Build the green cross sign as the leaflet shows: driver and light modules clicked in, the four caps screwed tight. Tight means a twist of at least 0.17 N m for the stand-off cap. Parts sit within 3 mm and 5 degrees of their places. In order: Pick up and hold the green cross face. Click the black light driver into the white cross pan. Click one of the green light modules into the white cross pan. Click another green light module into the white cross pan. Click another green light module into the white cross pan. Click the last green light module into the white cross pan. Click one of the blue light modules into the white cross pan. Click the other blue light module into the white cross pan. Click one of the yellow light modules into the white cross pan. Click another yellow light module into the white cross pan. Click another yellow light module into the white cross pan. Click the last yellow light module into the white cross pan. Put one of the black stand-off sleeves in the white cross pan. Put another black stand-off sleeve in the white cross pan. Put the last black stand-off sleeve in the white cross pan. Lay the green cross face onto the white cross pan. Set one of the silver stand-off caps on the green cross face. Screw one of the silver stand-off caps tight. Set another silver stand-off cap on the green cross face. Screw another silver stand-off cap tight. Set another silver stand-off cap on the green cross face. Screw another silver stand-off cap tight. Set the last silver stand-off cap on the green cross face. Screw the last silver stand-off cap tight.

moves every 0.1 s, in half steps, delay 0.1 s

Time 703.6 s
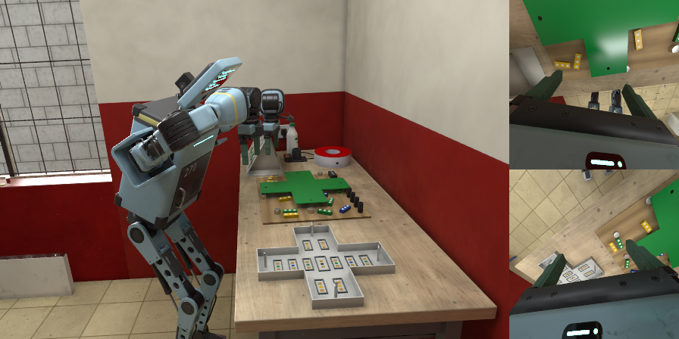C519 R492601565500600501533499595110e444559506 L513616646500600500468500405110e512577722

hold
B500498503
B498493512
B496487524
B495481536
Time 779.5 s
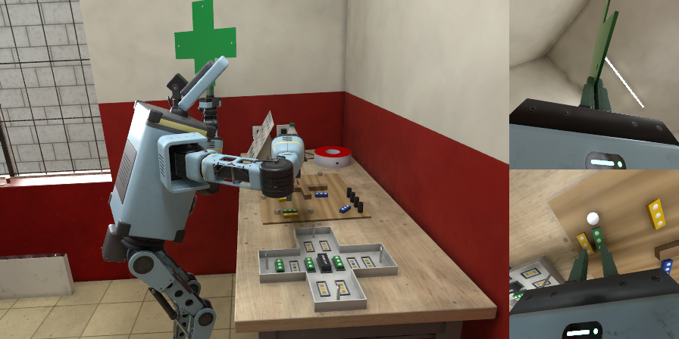C519 R525647579500600500508500600024e513596502 L442542712505400507444491417004e433662668

R499530508
R500518500
R500506500500500500500e500494498
hold
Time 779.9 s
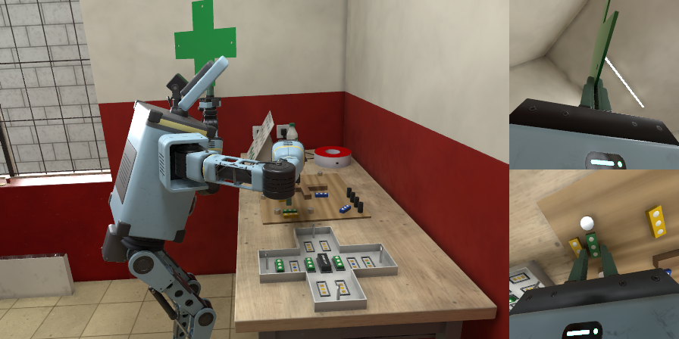C519 R525651580500600500507500600024e514597503 L442542712505400507444491417004e433662669

hold
hold
R500504498
R500508498
R500512496500498500500
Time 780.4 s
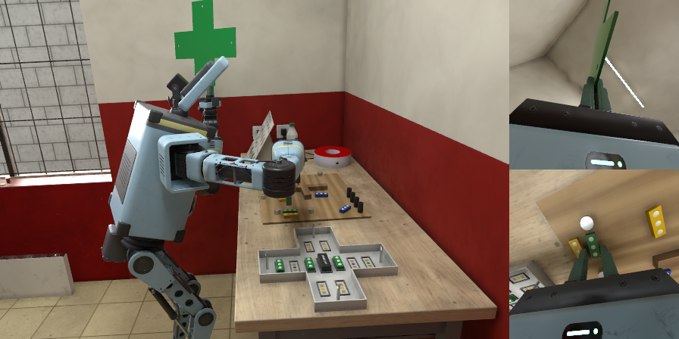C519 R525652580500600500506500600024e513597503 L442542712505400507444491417004e433662669

R500514496
R500520498
R500526498
R500528498
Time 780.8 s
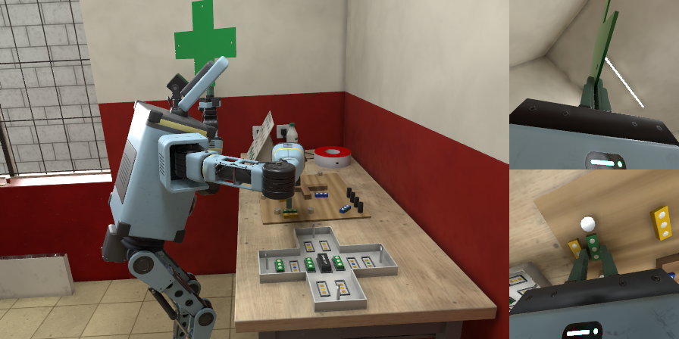C519 R525656579500600500506500600024e513599503 L441542712505400507444491417004e433662669

R500524500
R500514500
hold
hold
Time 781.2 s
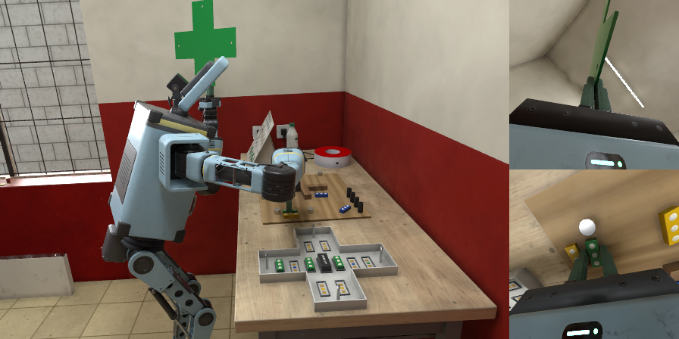C519 R525660579500600500506500600024e513600503 L442542712505400507444491417004e434662669

R500500500500500500476
hold
hold
hold
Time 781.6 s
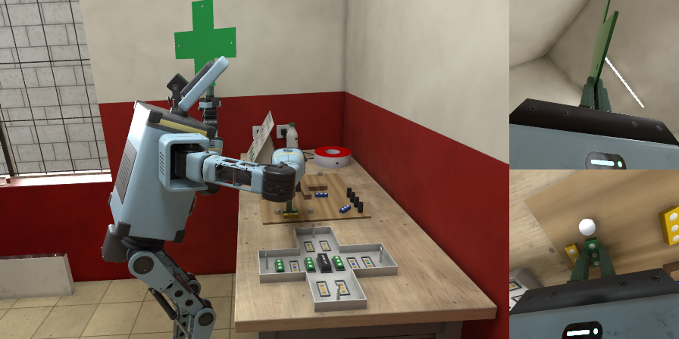C519 R525660579500600500506500600019e513600503 L442542712505400507444491417004e433662669

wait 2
R500482500
R500462498
R500440494500502500500
R505428488500504500500
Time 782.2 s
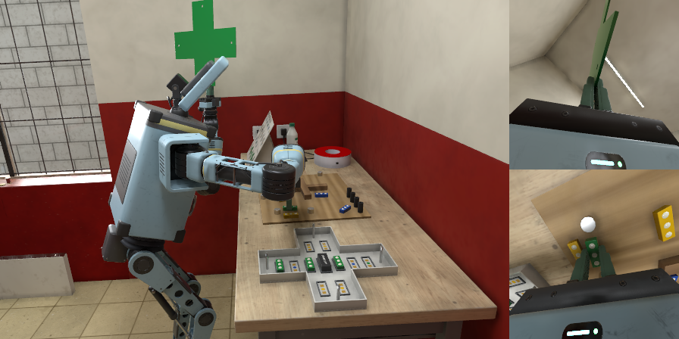C519 R526652579500600500506500600019e513598502 L442542712505400507444491417004e433662669

R516432473500514500500
R527446454500524500500
R541468431500534500500
R552486413500540500500
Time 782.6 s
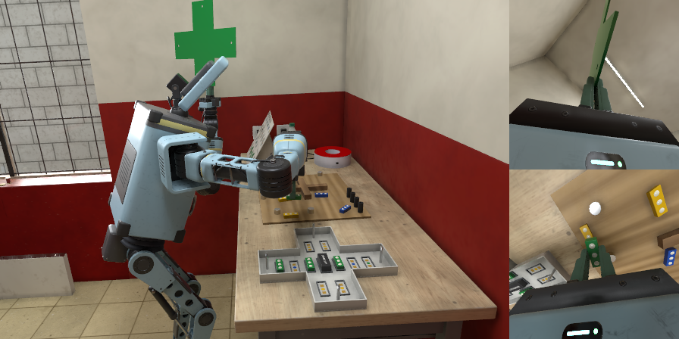C519 R531640569500600500523500597019e508594496 L441542712505400507444491417004e433662669

R557496406500544500500e457494449
R557500404500548500500e459494455
R557500404500548500500e464498463
R557500404498546500500
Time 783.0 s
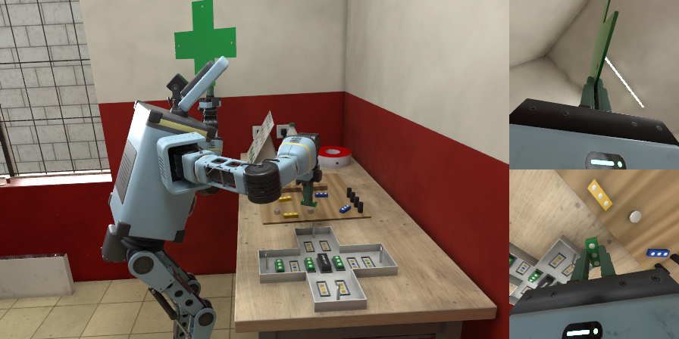C519 R544640549499600501555500584019e500593486 L442542712505400507444491417004e434662669

R559500404498546498500
R559500404500548498500
R557500404500548500500
R557500404498548500500
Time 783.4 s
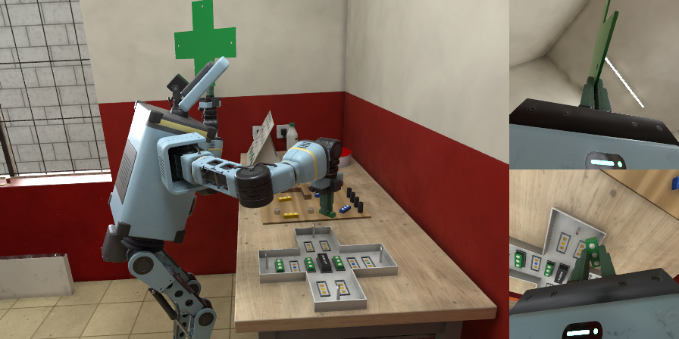C519 R557640528500600501581500559019e495594482 L441542712505400507444491417004e434663669

R557500404498546500500
R559500406500546500500
R557502408500546498500
R554506412498544498500
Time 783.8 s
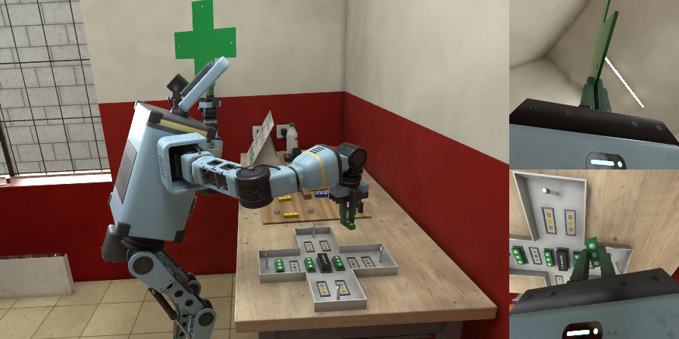C519 R570640507499600501596500528019e497594483 L442542712505400507444491417004e434663669

R547520425498536498500e523498520
R538536445498528500500e523500522
R522552465498518500500e513506513
R511560483500508500500
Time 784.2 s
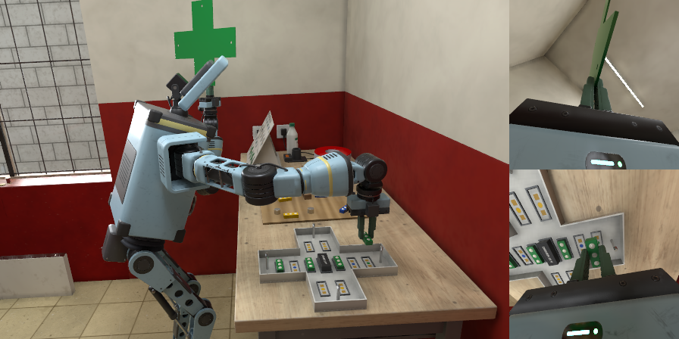C519 R578647494499600500600501506019e501595487 L442542712505400507444491417004e433662668

R506550494500502498500
R502538500
R500522502
hold
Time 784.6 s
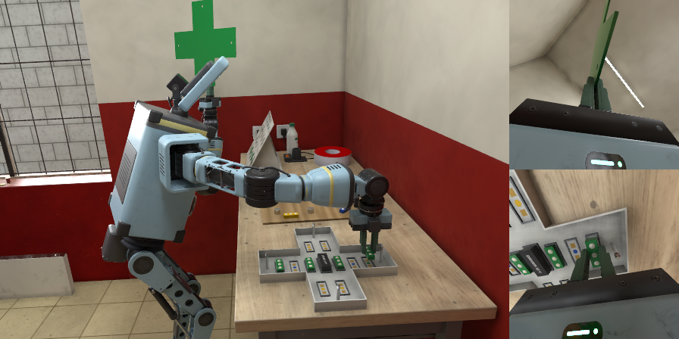C519 R578656493500600500600500504019e501597487 L442542712505400507444491417004e434662669

hold
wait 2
R500510498
R500520498
R500520496
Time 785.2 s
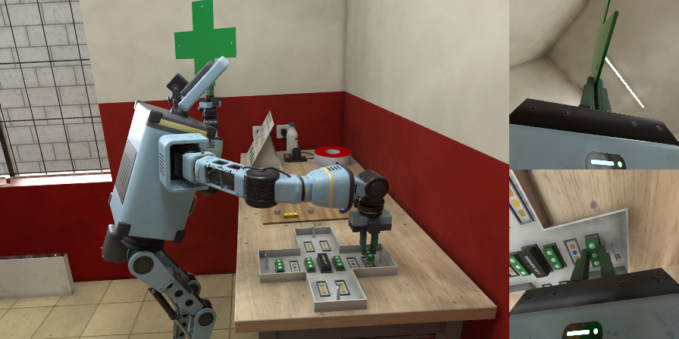C519 R578657493500600500600500505019e501597487 L441542712505400507444491417004e434662669

R500514496500502500500
R500510496
R500510496500500500500
R500526498
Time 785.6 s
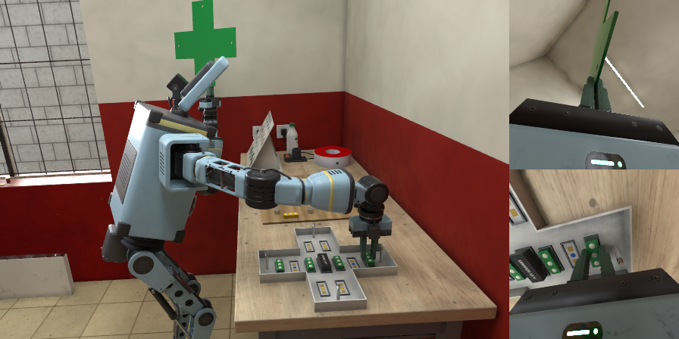C519 R578660492500600500600500504019e501598487 L442542712505400507444491417004e434662669

R500538502
R500538502
hold
hold
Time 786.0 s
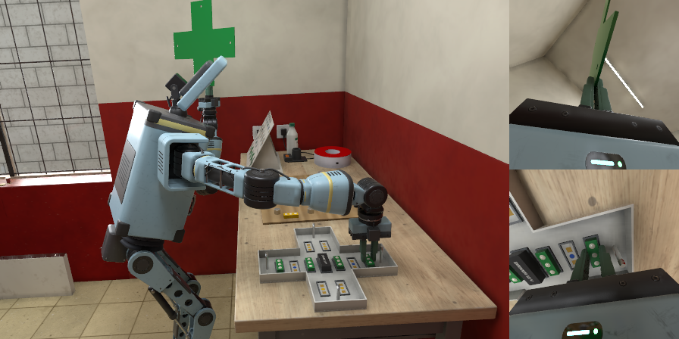C519 R578661492502600500600498504019e501599488 L440542713505400507444491417004e433662668

hold
R498516500
R498498500
R498494500
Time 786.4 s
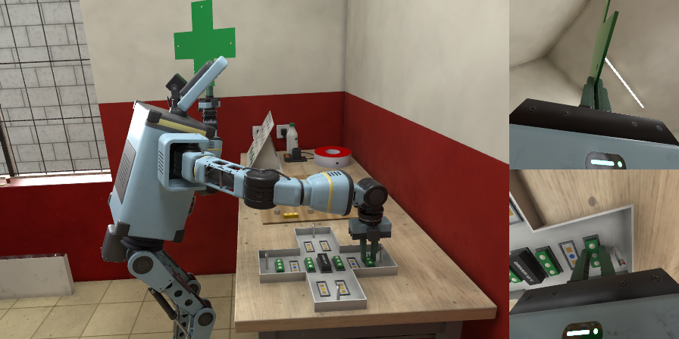C519 R578661492501600500600499504019e501599487 L441542713505400508444491417004e433663669

hold
hold
hold
R498494500500500502510
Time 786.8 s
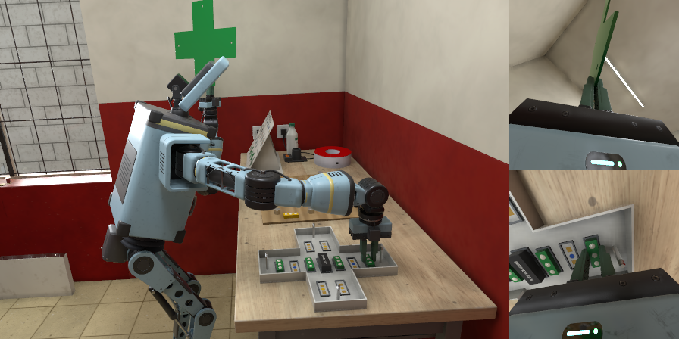C519 R578661492501600500600499504019e501599487 L442541712505400507444491417004e434662669

R498494500500500502509
hold
hold
R500502500500500500500
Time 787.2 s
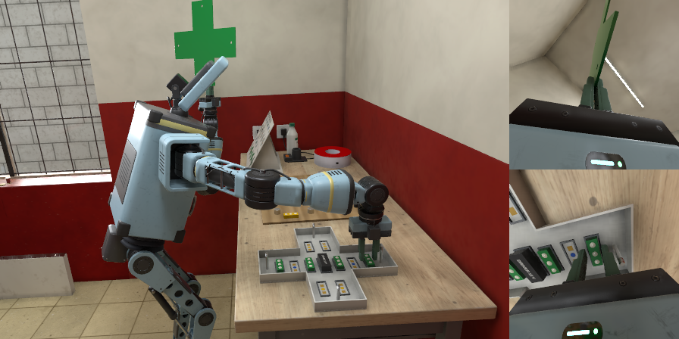C519 R578660492500600500600500504028e501598487 L441542712505400507444491417004e434662669

hold
hold
R500484500
R500466500
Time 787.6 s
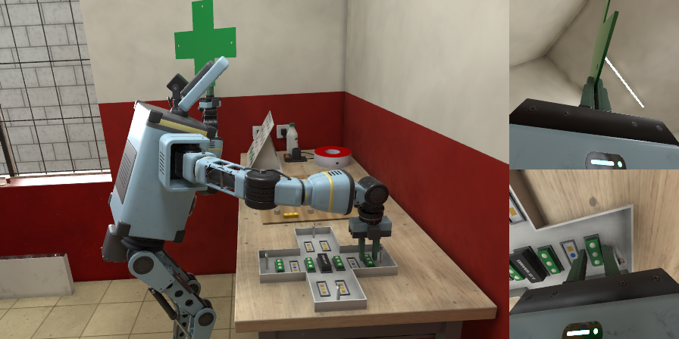C519 R578660492500600500600500504028e501598487 L441542712505400507444491417004e434662669

R500446504500498500500
R497434512500496500500
R496436530500490500500
R494448552500482500500
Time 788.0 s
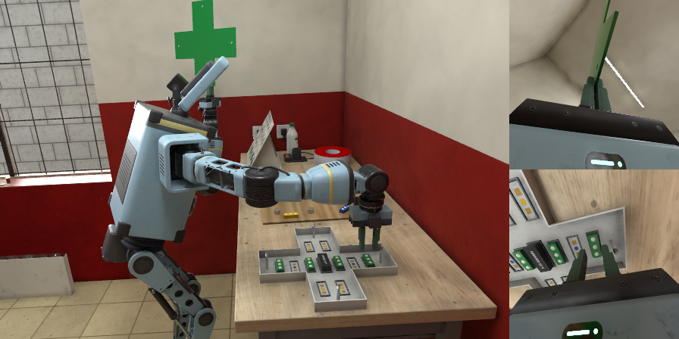C519 R578648494500600500600500506028e501595487 L442542712505400507444491417004e434662669

R493468576500474500500
R489486593500470500503
R489496603500466502500
R488500607500464502500e519492521
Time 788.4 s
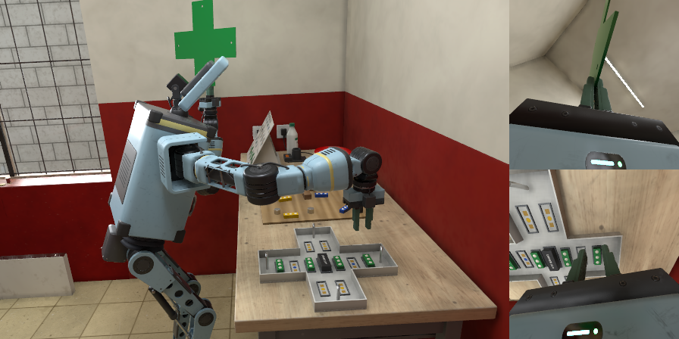C519 R576642512500600500597500526031e503595489 L442542712505400507444491417004e434662669

R488502607500464500500e522494526
R488500607502466500503e524498530
R487502605502466500500
R489500605500464500500
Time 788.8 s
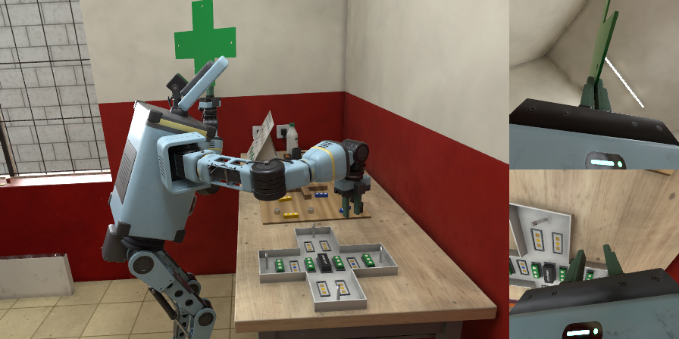C519 R573642535500600500586500551034e508594495 L441541712505400507444491417004e433662668

R488500607500464500500
R488500607500466500500
R489500605500466500500
R489500605500464500500
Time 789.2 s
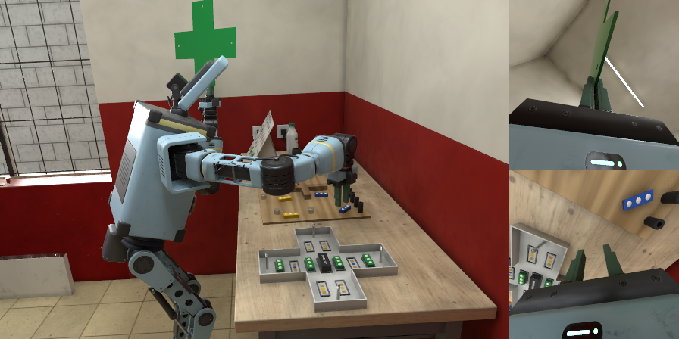C519 R570642558500600500570500572034e515594507 L442542712505400507444491417004e433662668

R488500607502464502500
R486502607502464502500e529494570
R486502607500464500500
R489498605500466498500
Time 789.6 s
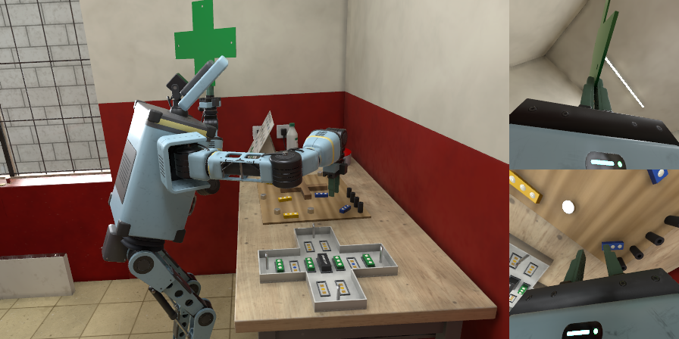C519 R567642582499600500548500588034e522594522 L442542712505400508444491417004e433662669

R488498607500466500500
R489502605500466500500
R489510597500468500500
R490518584502472500500
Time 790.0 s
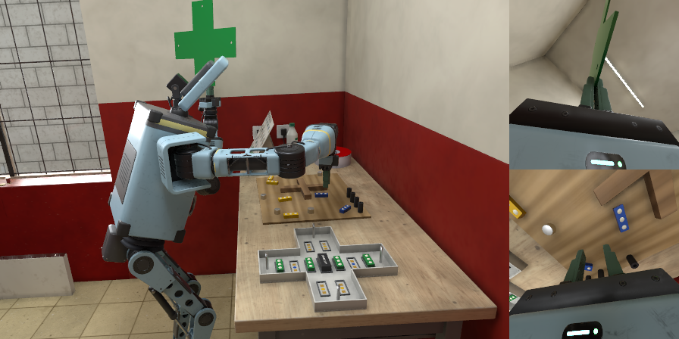C519 R564642605500600499524501597034e525594541 L442542712505400507444491417004e434662669

R492528562502478500500
R495536540500486500500
R499536520500494500500
R500532506
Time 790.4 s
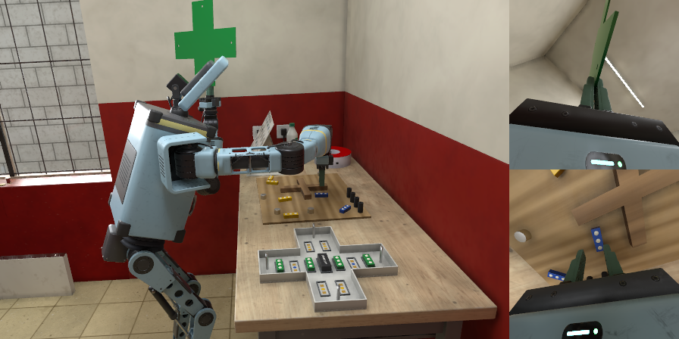C519 R563649617499600500509501600034e525597550 L442542712505400507444491417004e434662669

R502518500
hold
hold
R498500500
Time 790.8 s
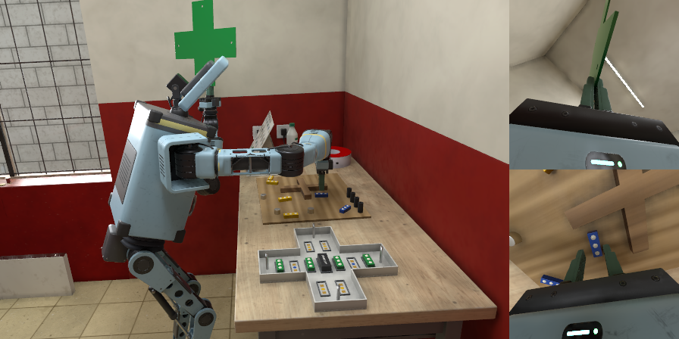C519 R563652618500600500509500600034e525598550 L442542712505400507444491417004e434662669

hold
hold
hold
R502506500
R502514500
